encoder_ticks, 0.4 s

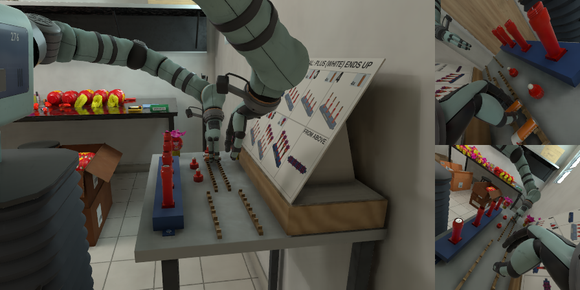R joints 111 43 -121 76 -25 59 92, 520 -70 932, -24 1 -97, 4 100 0, 30, tips 13 18 105, 18 60 105, 4 61 105. L joints 73 63 -87 75 -61 61 77, 523 254 810, 1 0 -100, 1 100 0, 11, tips 12 -28 105, 18 -50 106, 4 -52 105. Torso joints 229. Base. Camera 405 -629 1107, 14 95 -28, 99 -15 0
3313,2536,671,2912,1763,2717,3091,30,13,18,105,18,60,105,4,61,105,2883,2765,1057,2905,1350,2744,2922,11,12,-28,105,18,-50,106,4,-52,105,229,0,0,2048

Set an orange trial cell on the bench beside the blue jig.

3313,2537,671,2913,1763,2717,3091,30,13,17,105,18,60,105,4,60,105,2759,2902,1193,3170,1440,2472,2900,0,13,-33,103,17,-46,104,4,-51,105,229,0,0,2048
